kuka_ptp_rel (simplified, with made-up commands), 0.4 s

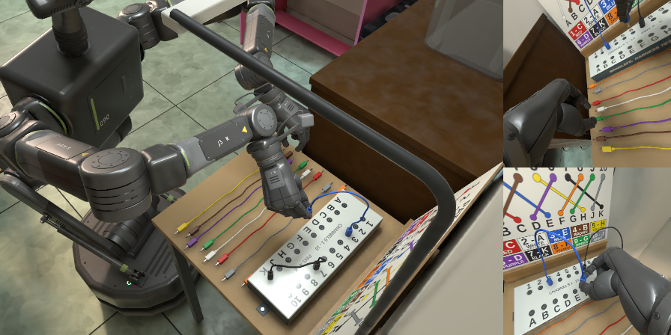R joints 118 14 -110 88 63 -89 153, 640 -65 156, 48 21 -85, 39 -92 0, 0, tips 16 37 124, 16 59 126, 7 45 63, -10 43 56, -22 41 51. L joints 111 43 -100 116 57 -72 72, 539 134 115, 6 5 -100, -99 12 -6, 8, tips 15 -30 125, 15 -64 126, 6 -43 74, -10 -40 66, -21 -39 60. Torso joints 176. Base. Camera 714 -543 900, -24 57 -79, 92 39 0

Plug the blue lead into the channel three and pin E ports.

R: PTP_REL {A1 -6.31, A2 -3.03, A3 -1.19, A4 -5.91, A5 -4.25, A6 1.94, A7 1.27}
R: GRIP(0.0)
R: SET_thumb({thumb_x 0.4, thumb_y 3.6, thumb_z -1.5})
R: SET_index({index_x 0.2, index_y -4.4, index_z -1.4})
L: PTP_REL {A1 2.91, A2 5.51, A3 -4.50, A4 9.91, A5 -1.70, A6 -2.59, A7 -7.43}
L: GRIP(9.0)
